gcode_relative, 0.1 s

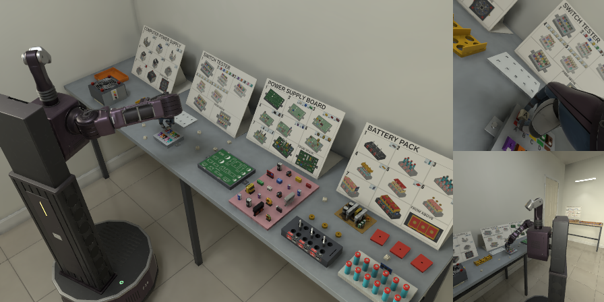R 477 -197 40, 2 0 -100, 94 -35 2, 9, tips 12 24 104, 13 54 106, 5 36 60, -8 34 54, -18 33 48. Base. Camera -810 -1262 1210, 67 39 -64, 46 -89 -6

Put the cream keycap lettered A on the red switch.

G91 G1 X0.0 Y0.0 Z0.0 A0.0 B0.0 C0.0 S12.5
M100 (index) 0.1 1.8 0.0
M100 (middle) 0.0 0.0 1.1
M100 (little) 0.9 -1.0 0.7
